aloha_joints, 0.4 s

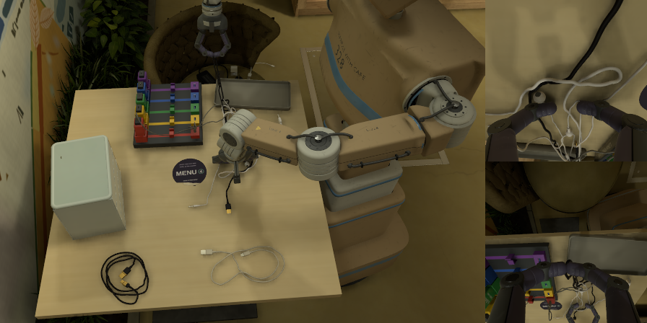R joints 117 63 -112 110 -72 16 -21, 384 -349 109, 9 24 -97, -93 35 0, 0, tips 0 -7 131, 0 7 132. L joints 86 -2 -98 55 -65 18 -44, 426 -12 2, -15 -38 -91, 97 -24 -6, 25, tips 0 22 130, 0 -20 130. Torso joints 398. Base. Camera 685 729 1124, -20 -53 -82, -94 34 1
[1.508, -0.029, -1.708, 0.961, -1.138, 0.317, -0.769, 0.19, 0.000, 0.022, 0.130, 0.000, -0.020, 0.130, 2.045, 1.100, -1.948, 1.922, -1.259, 0.273, -0.361, 0.00, 0.000, -0.007, 0.131, 0.000, 0.007, 0.132, 0.398, 0.000, 0.000, 0.000]

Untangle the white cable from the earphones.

[1.508, -0.028, -1.708, 0.961, -1.137, 0.317, -0.770, 0.33, 0.000, 0.029, 0.130, 0.000, -0.028, 0.130, 2.046, 1.101, -1.948, 1.922, -1.260, 0.273, -0.362, 0.00, 0.000, 0.011, 0.117, 0.000, -0.019, 0.111, 0.398, 0.000, 0.000, 0.000]
